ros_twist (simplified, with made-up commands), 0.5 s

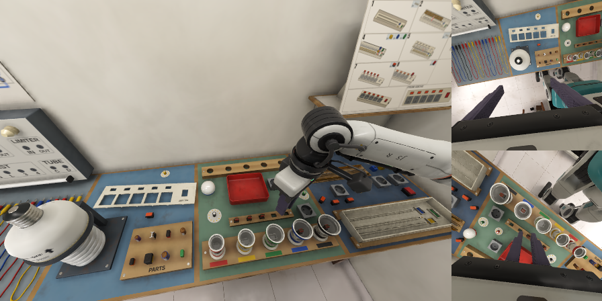R 343 -192 142, -1 0 -100, -50 86 0, 22. L 268 350 450, 0 0 -100, 0 -100 0, 128. Base. Head -6 43. Camera 152 -8 550, 73 -7 -68, -10 -99 0

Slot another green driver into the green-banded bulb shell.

right_twist: {linear: {x: 0.043, y: 0.047, z: -0.056}, angular: {x: 0.00, y: -0.01, z: 1.80}}
right_gripper: {position: 0.022}
left_twist: {linear: {x: 0.000, y: 0.000, z: 0.000}, angular: {x: 0.00, y: 0.00, z: 0.00}}
left_gripper: {position: 0.128}
cmd_vel: {linear: {x: 0.000, y: 0.000}, angular: {z: 0.000}}
head: {pan: 0.00, tilt: 0.00}
